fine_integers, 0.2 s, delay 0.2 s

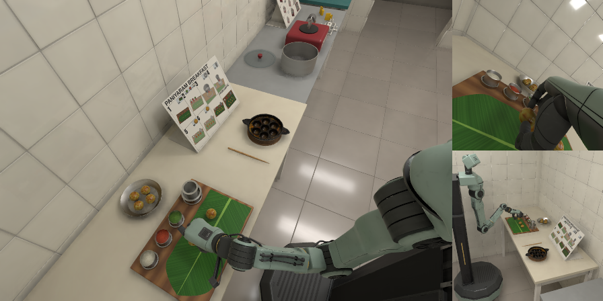R 561 169 70, 32 -3 -95, 94 -13 32, 19, tips 23 30 128, 23 82 131, 8 54 78, -13 51 69. Base. Camera 305 324 950, 31 -51 -80, -88 -46 -4
56127,16861,6952,21741,19014,3307,1876,2276,2990,12844,2325,8159,13075,802,5392,7786,-1332,5058,6879,0,0,0

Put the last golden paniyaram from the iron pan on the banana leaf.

56372,19785,4581,21034,19860,3682,1476,2245,3175,12700,2388,7729,12914,801,5343,7853,-1329,5024,6936,0,0,0
